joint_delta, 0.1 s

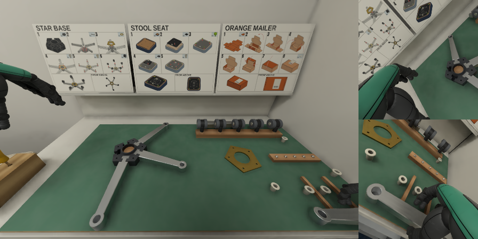R joints 126 136 -108 131 79 -63 -4, 326 -482 45, -1 0 -100, 100 -2 -1, 44, tips 15 17 124, 24 76 125, 7 76 125, -10 40 66, -21 39 60. L joints 134 88 -86 113 96 -86 16, 457 363 285, 0 -1 -100, -98 20 0, 96, tips 15 12 123, 21 -106 124, 4 -106 125, -13 -107 122, -28 -104 102. Torso joints 169. Base. Head 0 20. Camera 193 0 431, 84 0 -54, 0 -100 0

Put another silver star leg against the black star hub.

R511505477497485507496500t500500500m500500500r500500499l500500500 L498501498501499503500500 T501 B500500500
